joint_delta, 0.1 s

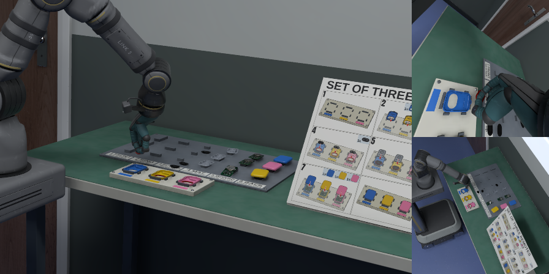R joints 78 21 39 119 17 46 -110, 353 -184 38, -7 -20 -98, 56 80 -20, 0, tips 15 33 90, 16 43 92, 6 37 55. Torso joints 484. Base. Camera -993 -1041 503, 86 44 -25, 47 -88 6

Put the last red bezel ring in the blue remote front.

R515563503437423635345500t501504498i501496498m500500500 B500500500
